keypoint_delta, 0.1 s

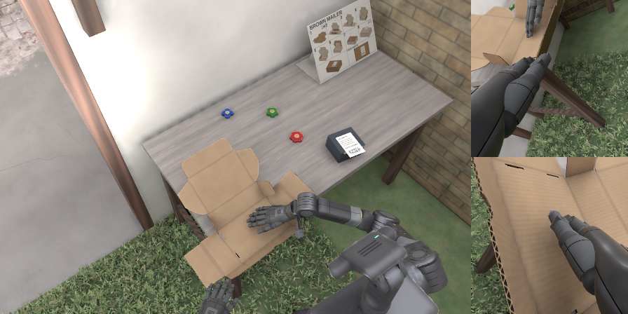R 111 1382 639, 1 100 0, -99 1 15, 30, tips 56 104 74, 27 143 97, 4 153 102, -18 145 97, -40 123 85. L -93 1329 305, 4 99 12, -32 12 -94, 30, tips 56 -104 75, 27 -143 96, 5 -153 102, -18 -145 97, -40 -123 85. Base. Camera 2153, -3 81 58, 100 3 0

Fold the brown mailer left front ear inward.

R498506500495498500525500495t501500500i500500500m501489511r500499500l500501500 L531530490502500507499500498t500500500i500499500m500500500r500500500l500500500 B500500500
